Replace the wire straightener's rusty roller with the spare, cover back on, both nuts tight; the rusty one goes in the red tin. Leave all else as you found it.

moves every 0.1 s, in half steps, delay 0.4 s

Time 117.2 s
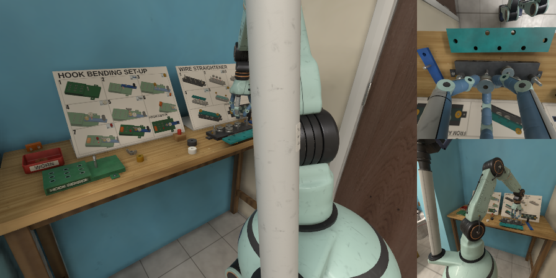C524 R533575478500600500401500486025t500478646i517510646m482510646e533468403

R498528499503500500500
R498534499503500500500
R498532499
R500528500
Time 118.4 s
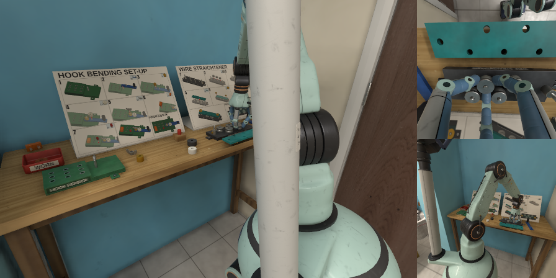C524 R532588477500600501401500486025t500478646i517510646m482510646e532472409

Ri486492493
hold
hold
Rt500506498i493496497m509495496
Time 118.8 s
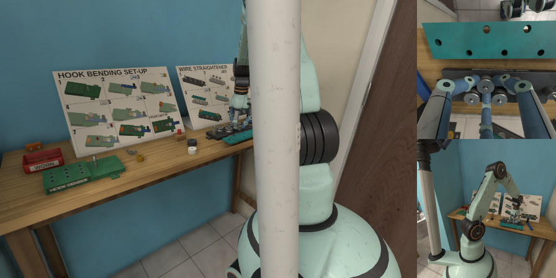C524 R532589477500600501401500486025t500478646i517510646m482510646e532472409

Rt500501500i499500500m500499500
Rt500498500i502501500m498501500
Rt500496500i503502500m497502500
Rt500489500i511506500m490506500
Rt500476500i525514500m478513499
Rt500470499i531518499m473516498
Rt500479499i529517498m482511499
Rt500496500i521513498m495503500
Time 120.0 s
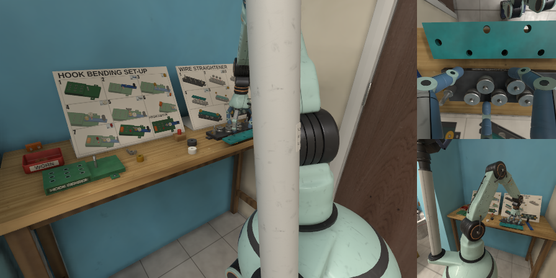C524 R532589477500600501401500486093t500445646i549528645m454526645e532472409

Rt500507499i491495501m509494499
Rt500513498i486492499m516490497
Rt500514498i481489498m517490497
Rt500494501i497500500m493505501
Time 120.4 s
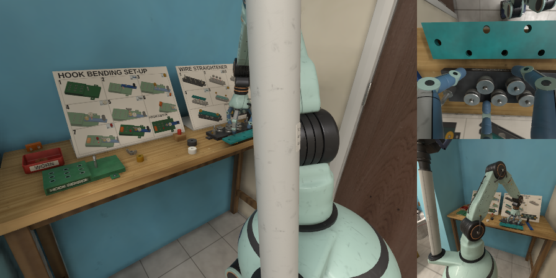C524 R532589477500600501401500486087t500451647i548527646m457525646e532472409

hold
R499492504i501506500
R499482502t500496500i500506500
R498462499503504500500
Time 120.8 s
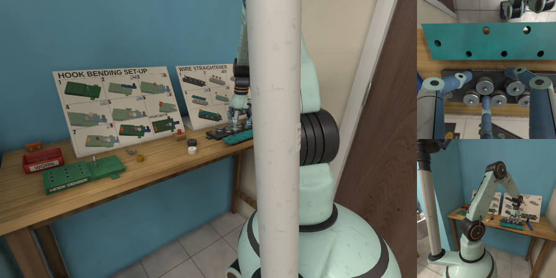C524 R532589477500600501401500486062t500462645i541520646m470517645e532472409

R502440494504510501500i500501500
R505432485509526502500i500499500
R507438474512552505500i500498500
R510456464513572509500
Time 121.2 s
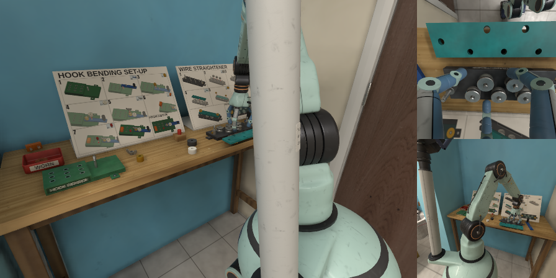C524 R532585477500600502401500487082t500451647i542526646m458524646e532470406

R511482457514584512500i500499500
R511504454511586515500
R513514454508580515500
R512514458505564512500
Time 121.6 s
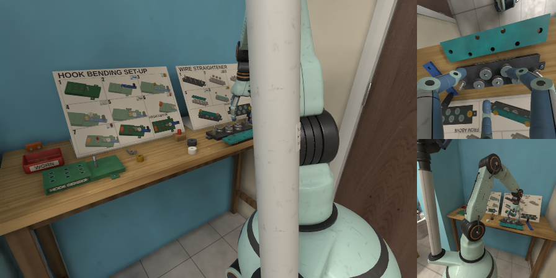C524 R534572472499599511402496522082t500451646i542525646m458525646e533463392

R508512470502536507500
R503508484500516503500
R502504494500506500500
R501502498500502500500
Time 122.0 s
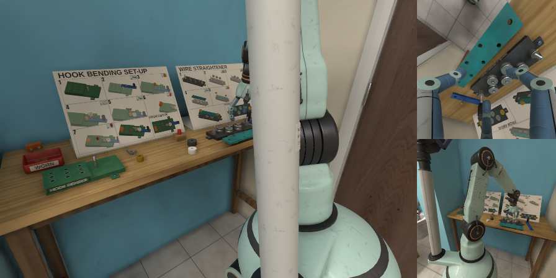C524 R536574463498598519432485572082t500451646i542524646m458525646e533460382

hold
hold
hold
hold
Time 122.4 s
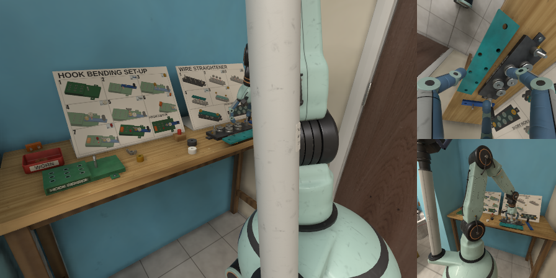C524 R537575461498598519438484577082t500451646i542524646m458525646e533459381

hold
R500504500496500499500t500503500i497498500m503498500
R500510500490500499500t500507499i491495499m509494499
R499518502487500500500t500503500i496498500m504497500
R500522503486500498500t500499500i502501500m498501500
R500524503484500500500m495503501
R499524502484500500500
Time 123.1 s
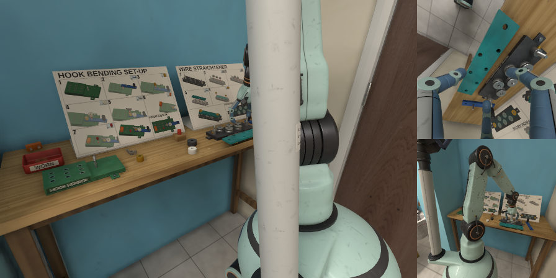C524 R537576460499599517438486577078t500453646i541523646m460524646e533460383

R500520500489500498500
R500516500491500498500
R499520502
R499526502497500500500
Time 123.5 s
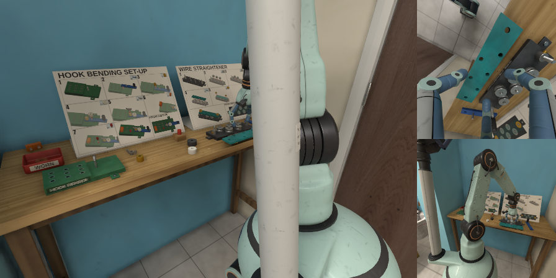C524 R537580460499600506438495578077t500453646i540523646m460523646e533463391

R500526500
R500522500
R500518500
R500514500
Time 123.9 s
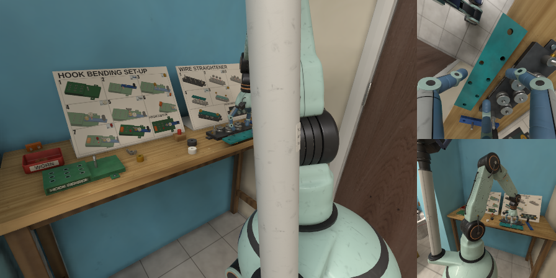C524 R537584460500600500438500578078t500453646i541523646m459524647e533464395

hold
R500504500
hold
hold
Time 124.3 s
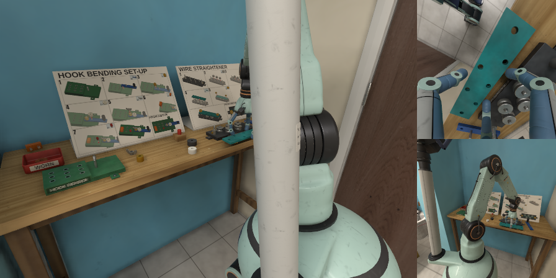C524 R537589461500600500438500578078t500453646i541523646m459524647e533466399

hold
Rt500505500i496498500m504498500
hold
Rt500505500i496498500m504497500
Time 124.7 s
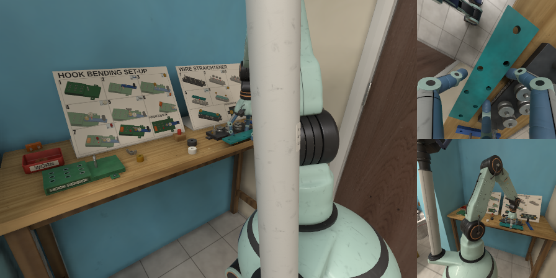C524 R537590460500600500438500578078t500453646i541523646m459524647e533466399

Rt500504500i496498500m504497500
Rt500499500i496498500m505497500
Rt500499500i496498500
Ri496497500m505497500
Ri496497500m505497500
